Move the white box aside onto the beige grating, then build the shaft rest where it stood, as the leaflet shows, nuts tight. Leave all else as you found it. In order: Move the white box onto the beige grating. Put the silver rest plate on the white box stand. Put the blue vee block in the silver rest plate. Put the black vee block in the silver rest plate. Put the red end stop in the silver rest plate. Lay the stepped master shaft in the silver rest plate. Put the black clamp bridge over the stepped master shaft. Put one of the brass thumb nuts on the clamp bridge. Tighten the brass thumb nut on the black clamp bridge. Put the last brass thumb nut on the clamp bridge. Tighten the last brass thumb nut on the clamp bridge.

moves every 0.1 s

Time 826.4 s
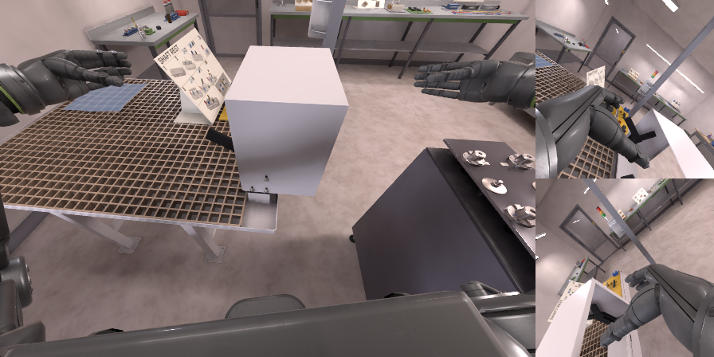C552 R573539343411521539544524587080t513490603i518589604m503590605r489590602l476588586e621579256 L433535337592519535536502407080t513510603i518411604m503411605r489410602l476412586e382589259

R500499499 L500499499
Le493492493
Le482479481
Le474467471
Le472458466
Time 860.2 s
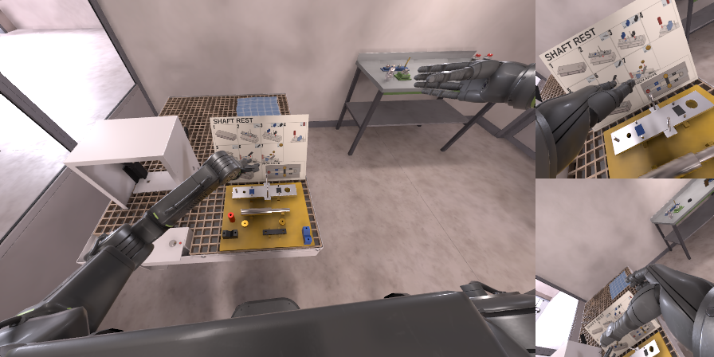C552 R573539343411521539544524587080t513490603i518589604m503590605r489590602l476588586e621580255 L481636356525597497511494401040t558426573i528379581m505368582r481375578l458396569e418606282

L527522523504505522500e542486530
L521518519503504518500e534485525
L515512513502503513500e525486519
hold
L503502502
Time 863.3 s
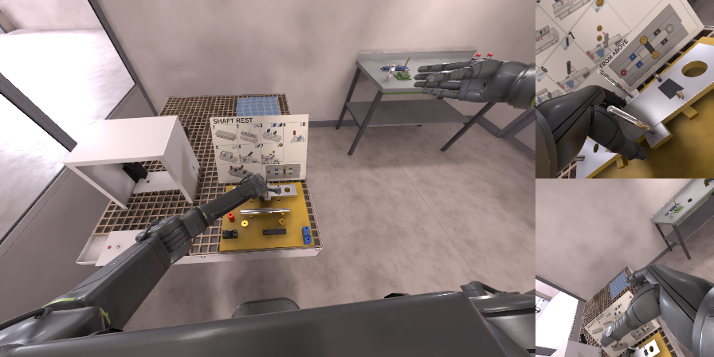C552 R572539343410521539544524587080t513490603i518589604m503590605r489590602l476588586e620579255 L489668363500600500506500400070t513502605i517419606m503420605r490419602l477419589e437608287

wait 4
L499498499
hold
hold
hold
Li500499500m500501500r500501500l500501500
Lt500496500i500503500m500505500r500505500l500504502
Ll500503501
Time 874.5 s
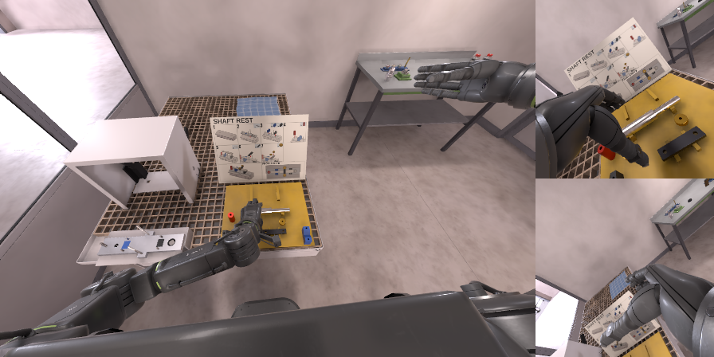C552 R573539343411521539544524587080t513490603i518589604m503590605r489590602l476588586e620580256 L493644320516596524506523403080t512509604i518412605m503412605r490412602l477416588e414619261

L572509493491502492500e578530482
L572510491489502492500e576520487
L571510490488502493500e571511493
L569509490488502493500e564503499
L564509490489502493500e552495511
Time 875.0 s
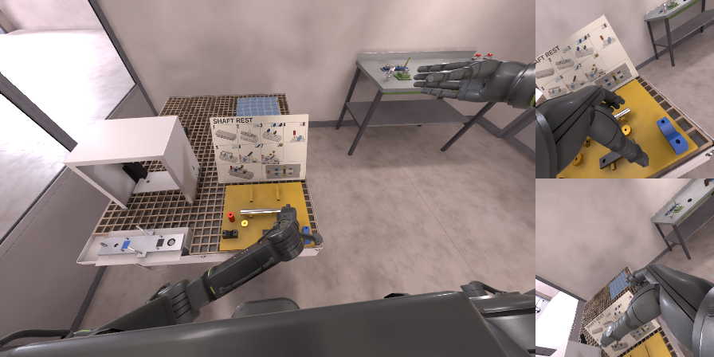C552 R572539343411521539544524587080t513490603i518589604m503590605r489590602l476588586e620579256 L520648317524596510506508401080t512509604i518412605m503412605r490412602l477416588e444627256

L549510492492502494500e533491519
L531513495495501496500e514491522
L514512497497501498500e503493517
Le499496511
hold
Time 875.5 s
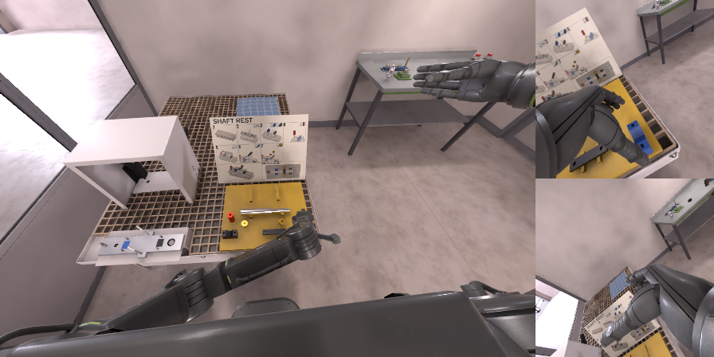C552 R572539343411521539544524587080t513490603i518589604m503590605r489590602l476588586e620579256 L534653314529596501504500400080t512509604i518412605m503412605r490412602l477416588e451625262

L499501499
hold
hold
hold
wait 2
Li501500500r500511501l499500500
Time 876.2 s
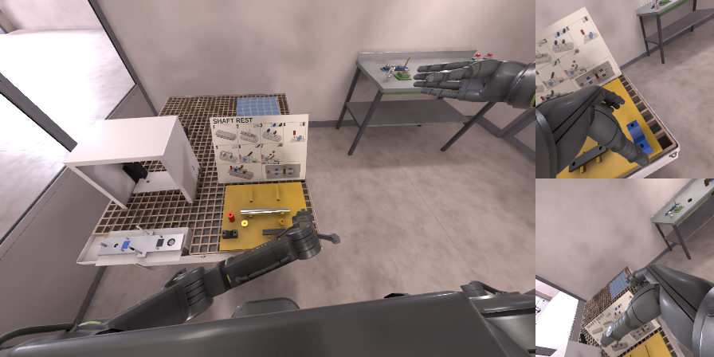C552 R572539343410521539544524587080t513490603i518589604m503590605r489590602l476588586e620579256 L534653315529596501504500400080t512509604i518412605m503412605r490412602l477416588e451624263

Lt500501500i502499500m501499501r500532494l501521504
Lr501551472l504545493
Lt500501500m502499501r502543458l505549470
Lm501499500r502522463l504530460
Lr501505481l501508471
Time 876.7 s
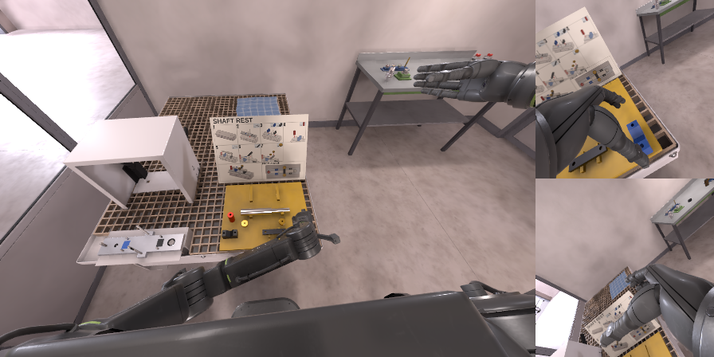C552 R572539343410521539544524587080t513490603i518589604m503590605r489590602l476588586e620579256 L534653315529596501504500400080t512510603i520411604m505411606r491467565l482468564e451624263

hold
Li500501500m500501499r500499495l500499495
L499502499t500496501i500505501m500505500r500499496
L499506499t500492501i500505501e498498504
L498515498t500492501i500507500m500505500e495497507
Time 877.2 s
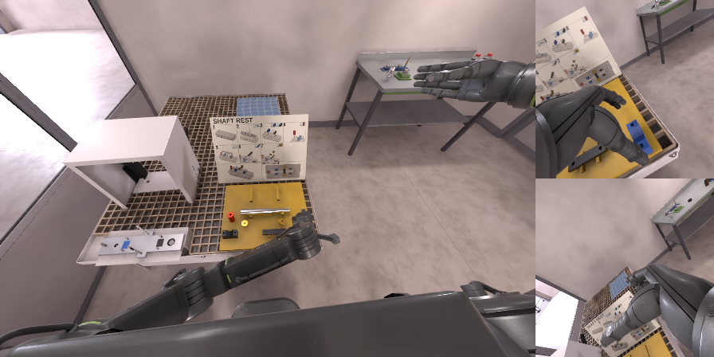C552 R572539343410521539544524587080t513490603i518589604m503590605r489590602l476588586e620579256 L534654315529596501504500400079t512506604i520415605m505414605r492466556l482467550e451624263

L498523498t500494500i500505500m500505500e494498506
L498528498500499500500t500495500i500505500m500505500e496500502
L498528499t500495500i500505500m500505500
L498523499t500495500i500505500m500505500
L499518499t500495500i500505500m500505500
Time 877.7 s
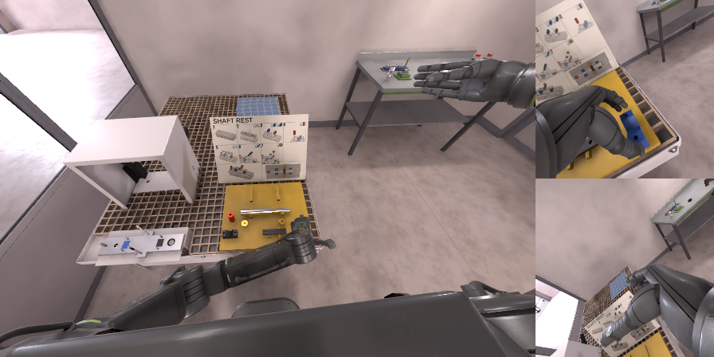C552 R572539343410521539544524587080t513490603i518589604m503590605r489590602l476588586e620579256 L533663314529596501505500400064t512498604i519423605m505421605r492466556l482467550e449624264

L499511499t500495500i500505500m500505500
L499506499t500495500i500505500m500505500
Lt500495500i500505500m500505500
Lt500501500i501500500m500505500
Lt500501500m500502500
Lt500493500i500504500m500502500r500500499
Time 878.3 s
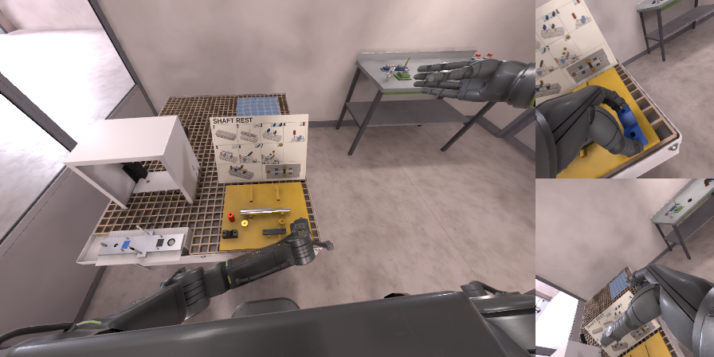C552 R572539343410521539544524587080t513490603i518589604m503590605r489590602l476588586e620579256 L533667315529596501505500400054t513495604i520428605m505428605r492466556l482467550e450624263

Lt501483499i499508500m500506499r500500497l500500498
Lt501476497i499512499m500510498l501500498
L499497498
L499492499t501477497i499512499m500511498r500500498l501499498
L495483499501500500500r500500498
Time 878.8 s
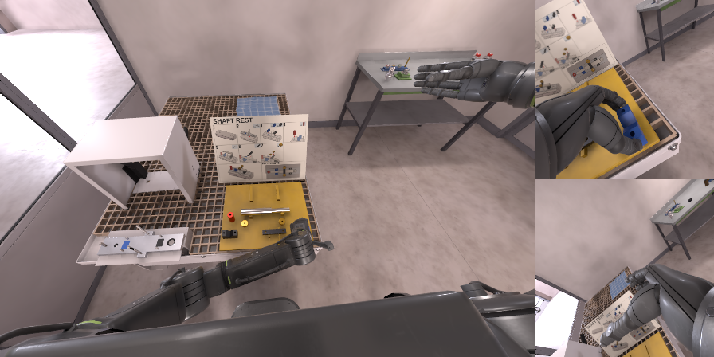C552 R572539343410521539544524587080t513490603i518589604m503590605r489590602l476588586e620579256 L533666314529596501505500400051t512492605i520429605m505429605r492466552l483467547e450624263

L485473498502500501500r500500498l500500498
L471467496504499502500r500500498l500500498
L454470494507499504500e461500499
L440475493509499506500r500500498l500500498e451501490
L432480493510499507500e447502478
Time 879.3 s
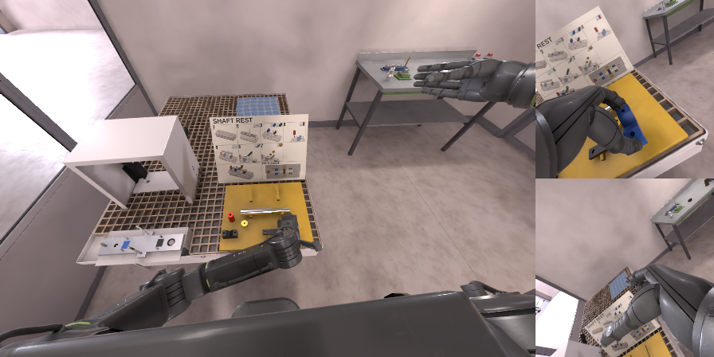C552 R572539343410521539544524587080t513490603i518589604m503590605r489590602l476588586e620579256 L518655313525596509506508400051t512492605i520429605m505429605r492466549l482466545e438625262

L428482493511498507500e450505463
L428483493511498507500r500499498l500499499e454505452
L427484492510498507500e458503445
L427485492509498508500e462499442
L426485493507498508500e464495442
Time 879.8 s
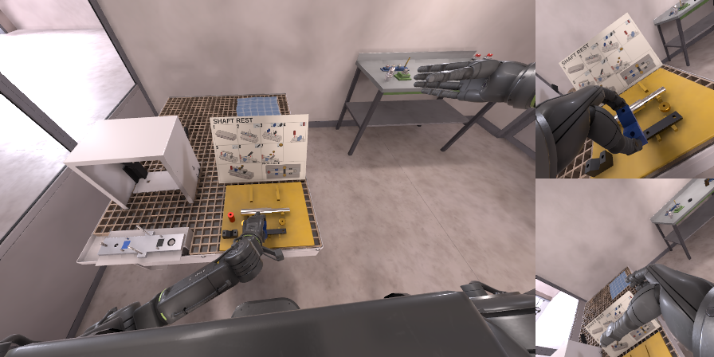C552 R573539343410521539544524587080t513490603i518589604m503590605r489590602l476588586e620579256 L490648311516596522507521403051t512492605i520429605m505429605r492465547l482465543e420626245

L426486493506498508500e461488451
L426486493504498508500t502478496r499499499l500499499
L426486494503498508500
L426486494502499508500
L426487494501499508500e440454485
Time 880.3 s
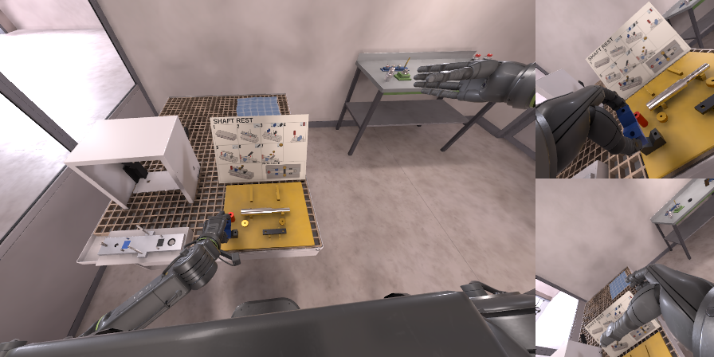C552 R573539343410521539544524587080t513490603i518589604m503590605r489590602l476588586e621579256 L461643309506596527506526404051t512492604i520429605m505429605r491465547l481464543e401618230

L427486494501499508500e440446487
L427486494500498508500e443438489
L427487494500499507500e446429490
L427487494499499505500e449417493
L427487494498499503500e452401500
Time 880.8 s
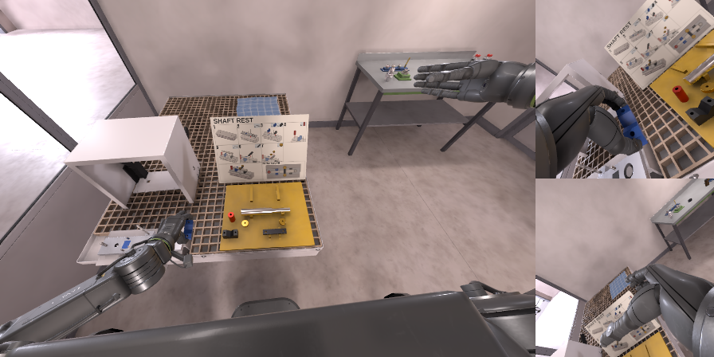C552 R573539343410521539544524587080t513490603i518589604m503590605r489590602l476588586e621579256 L431638307497596526505527404051t513492604i520429605m505429605r491465547l481464543e378592225

L427487495496500499500e460380516
L428487496495501496500e475366531
L428488497493502492500
L427488496491501489500
L423488495489500487500
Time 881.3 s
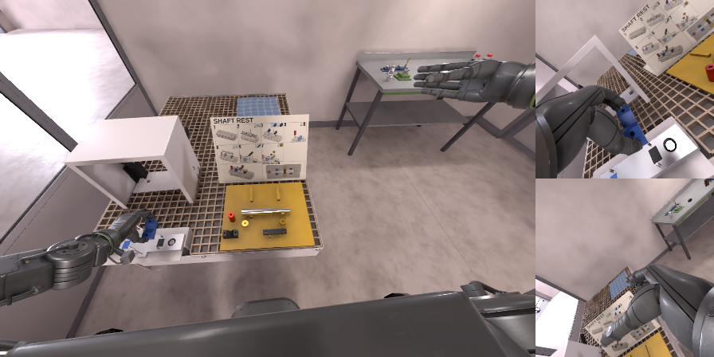C552 R573539343411521539544524587080t513490603i518589604m503590605r489590602l476588586e621579256 L403634306507598519505519402051t513492604i520429605m505429605r491465547l481464543e368545233

L422488493488500485500
L421491491488500485500
L426499491489501485500
L440516492491501487500
L458532495493501490500
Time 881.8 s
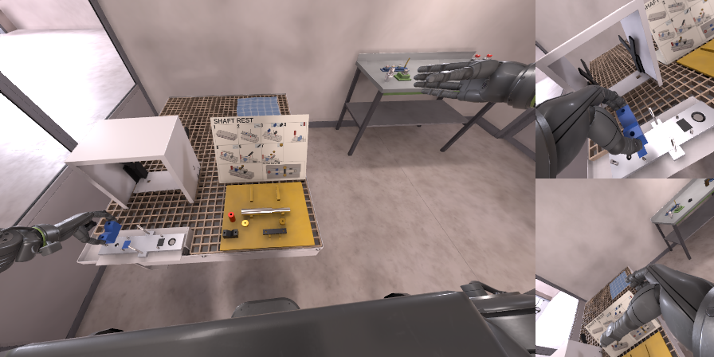C552 R573539343410521539544524587080t513490603i518589604m503590605r489590602l476588586e621580256 L375634304527596505507503400051t513492604i520429605m505429605r491465547l481464543e369541225

L477544498
L490546499
L498539499
L501528498
hold
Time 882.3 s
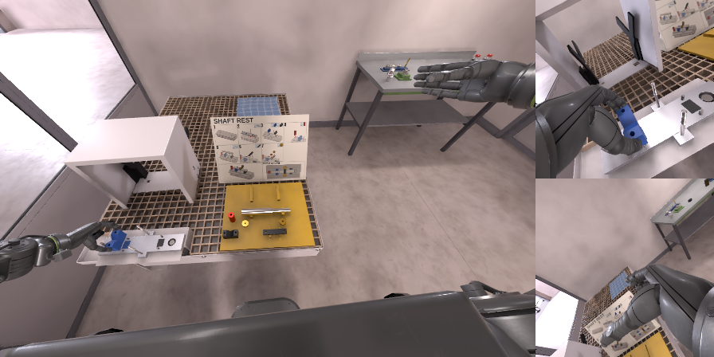C552 R573539343411521539544524587080t513490603i518589604m503590605r489590602l476588586e621579256 L371650303530595502506500400051t513492604i520429605m505429605r491465547l481464543e368555228

L501507498
hold
hold
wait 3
L501499499
L502499499
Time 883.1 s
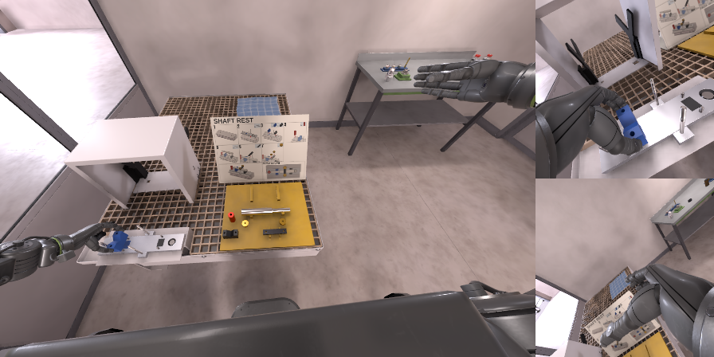C552 R573539343411521539544524587080t513490603i518589604m503590605r489590602l476588586e621579256 L371651303529596502506500400051t513492604i520429605m505429605r491465547l481464543e368557228

hold
hold
hold
L500502499
L500504500
L500507500501499500500
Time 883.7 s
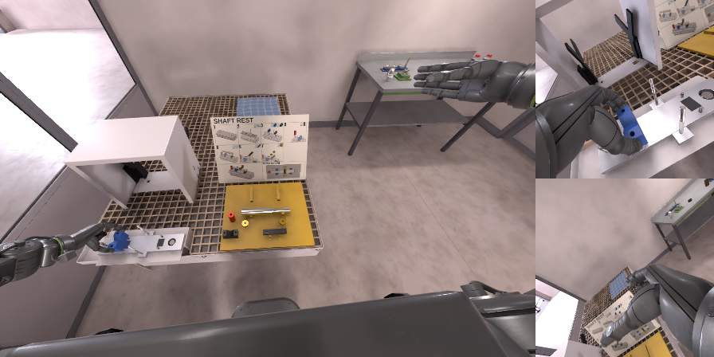C552 R573539343411521539544524587080t513490603i518589604m503590605r489590602l476588586e621579256 L371651303529596502506500400051t513492604i520429605m505429605r491465547l481464543e368557229

L500507500
L500507499
L500506499
hold
hold
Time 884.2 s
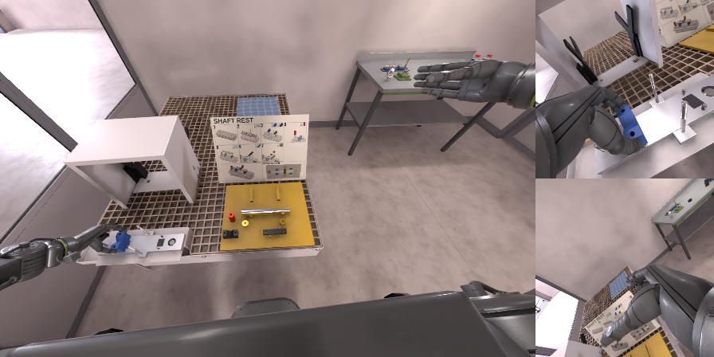C552 R573539343411521539544524587080t513490603i518589604m503590605r489590602l476588586e621579256 L371654303529596503507501400051t513492604i520429605m505429605r491465547l481464543e368559229

hold
hold
L501502499
L501505499
L501507499
L500507499499500501500
